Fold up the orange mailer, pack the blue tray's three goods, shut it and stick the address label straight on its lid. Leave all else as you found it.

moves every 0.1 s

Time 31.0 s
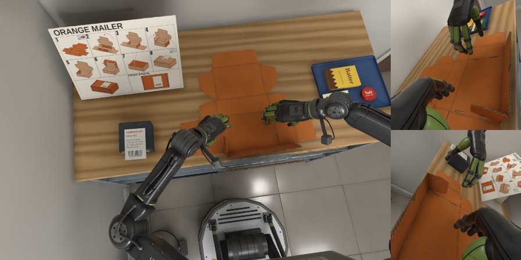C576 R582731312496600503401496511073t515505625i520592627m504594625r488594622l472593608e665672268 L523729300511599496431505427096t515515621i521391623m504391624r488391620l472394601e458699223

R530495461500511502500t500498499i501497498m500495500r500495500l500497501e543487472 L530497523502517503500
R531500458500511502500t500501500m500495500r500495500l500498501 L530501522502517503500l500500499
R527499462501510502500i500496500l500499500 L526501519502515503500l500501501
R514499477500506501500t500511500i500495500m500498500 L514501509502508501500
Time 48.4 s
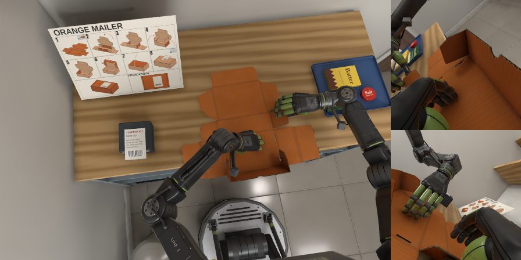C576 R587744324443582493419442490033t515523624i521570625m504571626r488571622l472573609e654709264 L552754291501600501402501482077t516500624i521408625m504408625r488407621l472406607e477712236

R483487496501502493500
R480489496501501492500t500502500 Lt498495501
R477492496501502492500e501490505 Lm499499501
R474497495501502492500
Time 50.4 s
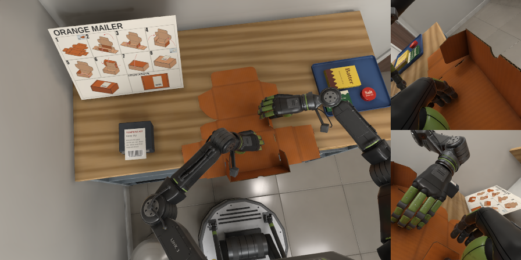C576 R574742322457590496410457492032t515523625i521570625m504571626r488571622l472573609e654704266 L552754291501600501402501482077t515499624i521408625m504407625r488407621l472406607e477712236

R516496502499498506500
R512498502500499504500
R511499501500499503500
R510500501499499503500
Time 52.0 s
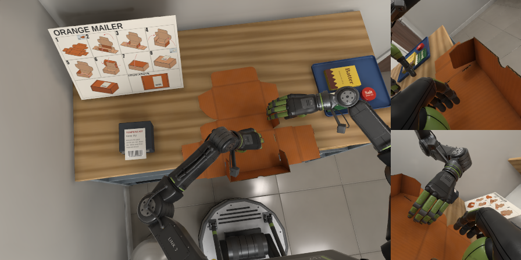C576 R580732317460592499409460488073t515503624i521591625m504591626r488591622l473590609e664701264 L552745292505600502403505478050t515486624i521422625m504420625r488420622l473416609e474709236

R484492449505500488500l500502500 L492462498506489486500t501497500l500504500e479496483
R482496448505499488500t500499500l500503499 L485466503507489486500t500500501m500500501
R483499449505499488500 L477476508507489486500t501488499i500506499m500503500
R483499450505500488500l500502499 L470485513506490486500t500499500i500501500m500501500l500501500
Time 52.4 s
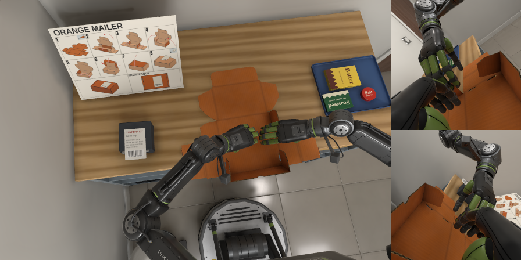C576 R574731294477597507403479485076t515501624i521592625m504593626r488592622l473593608e673695261 L545732294524596516411528464040t516480624i521426625m504423625r488422622l473420609e465708226

R484507453504500488500 L466494514506490486500t500501500i500498500
R486517457504500488500 L465499514506489486500
R490530469504499490500 L465501514507489486500
R495541486503499493500 L465501515507489486500
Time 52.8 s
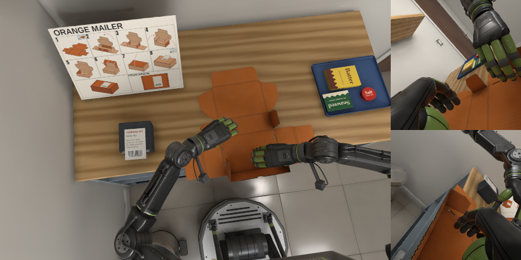C576 R569741279493599514401496483076t515501624i521592625m504593626r488592622l473591608e670693263 L529731301540586530426550454045t515484624i521423625m504423625r488422622l473420609e459712213

R499542496501500496500e493516499 L465501515506489486500
R501533499e497511498 L466501515506489487500
R502521499504500501500 L467503514505491490500
R501510497510500502500 L468506514503495494500
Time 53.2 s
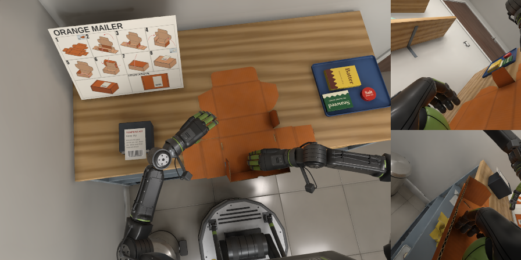C576 R570754279495598519401498483076t515501624i521592625m504593626r488592622l473591608e668699262 L514732308549576543444566450046t515484624i521423625m504423625r488422622l473420609e459718205

R501504496513500502500 L475514511502498498500
R502505497513500503500 L486526507
R502506497513500503500 L495531503500500500500
R502506497514500503500t500501501 L500528501
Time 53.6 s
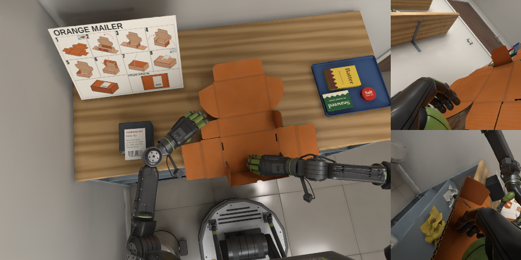C576 R569756278491592538402498483077t515501624i521592625m504593626r488592622l473591608e671703259 L508743311550574545445567450046t515484624i521423625m504423625r488422622l473420609e464724205

R502503497510500502500 L506519500e506506501
R501501499505500501500 L512507501
R501500500 L516500502
L518499503
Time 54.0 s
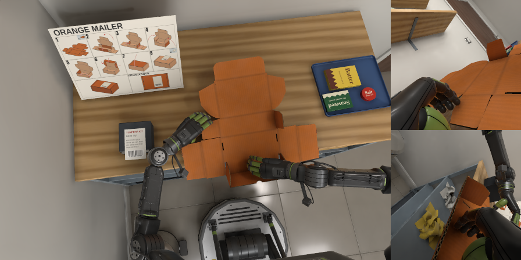C576 R570756278490589545402498483076t515501625i521592625m504593626r488592622l473591608e672706256 L513747312550574545445567450046t515484624i521423625m504423625r488422622l473420609e467726206

L513499502
hold
hold
Rt500500499 L501499499
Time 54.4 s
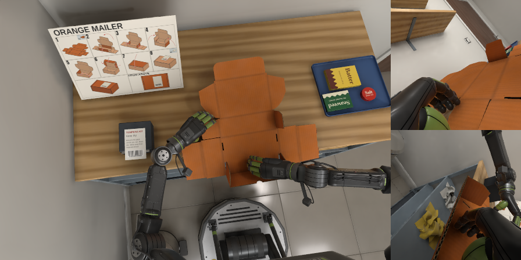C576 R570756278490589545402498483076t515501625i521592625m504593626r488592622l473591608e672706256 L515747312550574545445567450046t515484624i521423625m504423625r488422622l473420609e467727207

hold
hold
hold
hold
R501498501494500499500 L501499499t500495500i500504500m500505500r500505500l500504500
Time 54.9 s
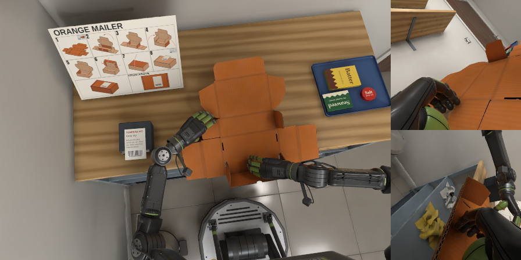C576 R570756278491589544402498483076t514501624i521592625m504593626r488592622l473591608e672706256 L516747312550574545445567450046t515484624i521423625m504423625r488422622l473421609e467727207

R500497503488500498500 L502500499499501501500
R500495503486500498500t501500501 L503500500498502502500t500501500i500504500m500505500r500505500l500504500
R500495503486500498500 L503500501499502502500t501500500i500499500m501500500r500506500l500506500
R500491502487500498500 L502499501499502502500t501489498i500504499m500502499
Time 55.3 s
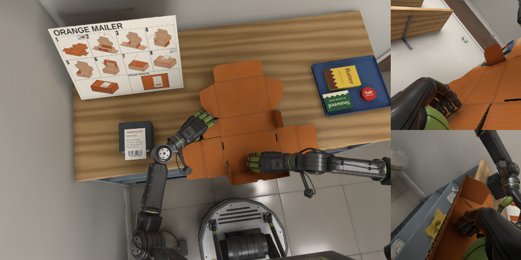C576 R570755279495597524401499483076t515501625i521592625m504593626r488592622l473591608e670700261 L516747313549576542442565450040t515482624i521426625m504428625r488430622l473428609e467726209

R500488504487500498500 L503500499t502477495i499509498m500504498l500503500
R498491516488500498500 L502499499499502501500t502472492i499513497m500506498
R495496528489500498500 L503499500499502501500t502482494
R494498533490500498500 L502499501499502502500t499517505i501494503m500497502r500498500l500498500
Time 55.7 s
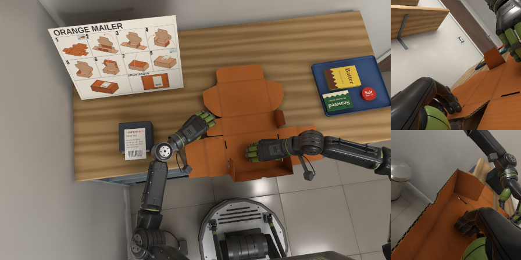C576 R568752287498600506401499484076t515501625i521592625m504593626r488592622l473591608e664697265 L517748313549578539439563451008t516458619i520438623m504432624r488431622l473429609e468725211

R495499531491500498500 L502500500t498524506i501491503
R497502519495500499500m500500499 Lt499525505
R500506505 Lt499514501i500498500
R501508499e497501501
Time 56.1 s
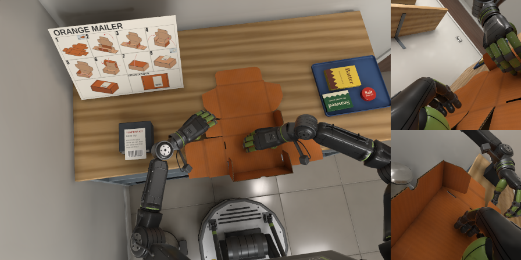C576 R567754294500600500401500483076t515501625i521592625m504592625r488592622l473591608e657698268 L517748313548579538438562451042t514487625i521430625m504429625r488430622l473427609e467724211

R501508499 Lt500501500
L501499500t501497500
R502506499t499501500 Lt501494500
R503506499 Lt501492499
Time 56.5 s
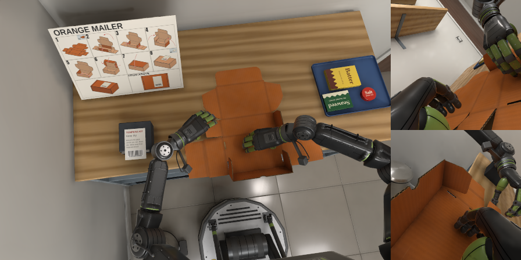C576 R566754294500600500401501484077t516500624i521592625m504592625r488592622l473591608e656697268 L517748313548579538439562451041t515485625i521430625m504429625r488430622l473427609e468724211

Rm500500501 Lt501491499
Rt499502500 Lt501492499
Lt501493499
Rt499502500m499500501 Lt500494499
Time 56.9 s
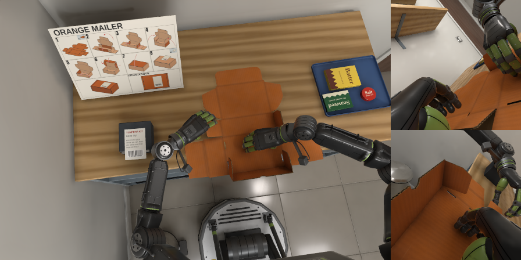C576 R566754294500600500401500484077t516500624i521592625m504593625r488592622l473591608e657697268 L517748313548579538438562451033t515478624i521430625m504429625r488430622l473427609e468724212

L502498500
Rt498503500 Lt500496500
hold
hold
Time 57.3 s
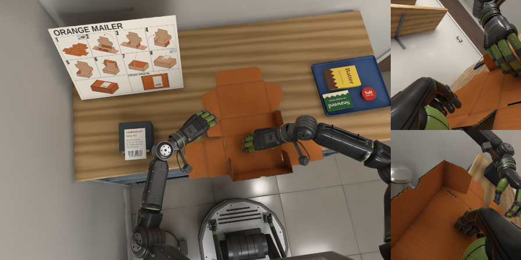C576 R566754294500600500401500484077t515500624i521592625m504593625r488592622l473591608e657698268 L517748313548579538439562451031t515475624i521430625m504429625r488430622l473427609e468724212

hold
Lt500499500
R502507499t498504500 L505497501500502500500
R502508499 L512494503500506500500
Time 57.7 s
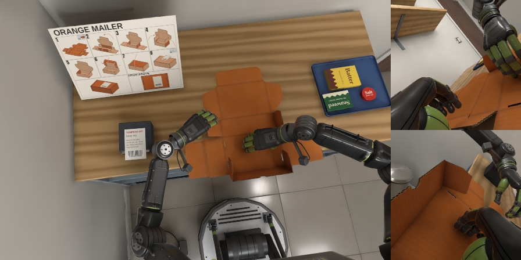C576 R566754294500600500401500484077t515500624i521592625m504593625r488592622l473591608e657698268 L519747314549578537437562453031t515475624i521430625m504429625r488430622l473427609e468724212

R502509499m500499501 L517491503499509502500t500499500
L516488503498511504500t500500499
Rt498505501 L516486502497512505500
L518487502496513507500t500499500
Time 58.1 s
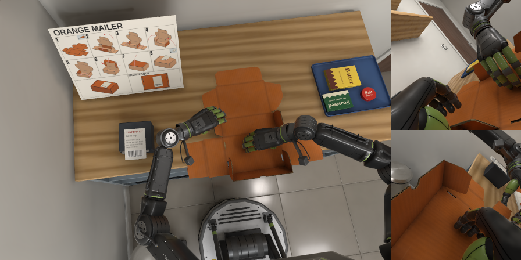C576 R566754294499600500401500484077t515500624i521592625m504592625r488592622l473591608e657698268 L526743315550583526426556462033t514477624i521430625m504429625r488430622l473427609e471721221

L521489502496513508500
Rt498506501 L523492502497513508500t501498500
L525496502498512508500
L527501503498509509500
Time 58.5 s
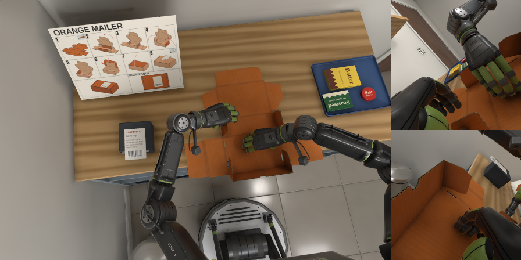C576 R566754294500600500401500484077t515500624i521592625m504592625r488592622l473591608e657698268 L536741315543589513414545475033t515477624i521430625m504429625r488430622l473427609e476715233

Rt498507500m499500500 L526506503497504509500t501498500e513490518
L524511503497499509500
L521514503498497509500t501498500
Rt497507501 L518516502498497508500
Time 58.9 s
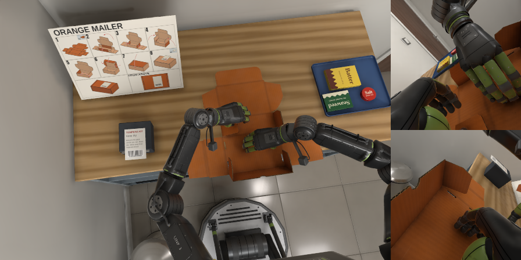C576 R566754294500600501401500484077t515500624i521592625m504593625r488592622l473592608e657698268 L545746317530595509409531473032t515476625i521430625m504429625r488430622l473427609e481712239

Rm499499501 L512516502498497506500
L507514501499497505500
L504510501500498504500
R502509499 L502507500
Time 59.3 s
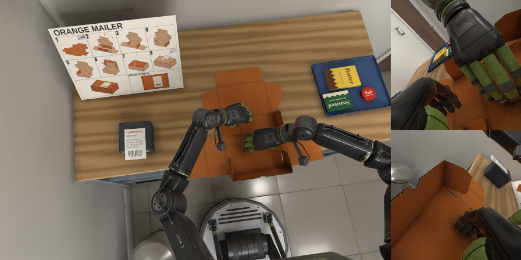C576 R566754294500600501401500484077t515501625i521592625m503593625r488592622l473592608e656698268 L547750318523597508408525469032t516476624i521430625m504429625r488430622l473427609e484712241

L500502499500500499500t499499500
R502509500499500500500 L496494498501502496500
Rt498508500 L490485498502504492500t499500500
R502509499 L482479497503504490500
